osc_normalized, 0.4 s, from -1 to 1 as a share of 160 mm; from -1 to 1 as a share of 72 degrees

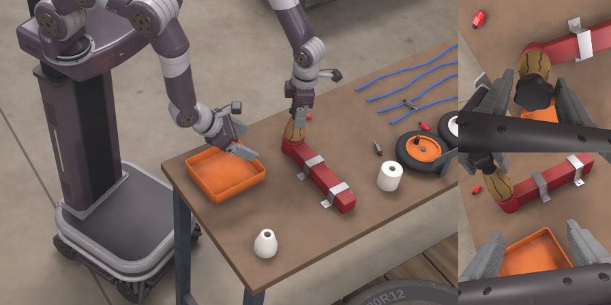R 510 -32 142, 49 56 -66, 75 -66 0, 86. L 561 137 139, -1 0 -100, 61 -80 -1, 58. Base. Camera 1111 -1077 1461, -35 56 -75, 82 57 5

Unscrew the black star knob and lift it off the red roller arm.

[0.000, 0.000, 0.000, 0.000, 0.000, 0.000, -0.83, -0.001, 0.002, 0.004, 0.008, -0.004, 0.595, 0.55, 0.000, 0.000, 0.000]
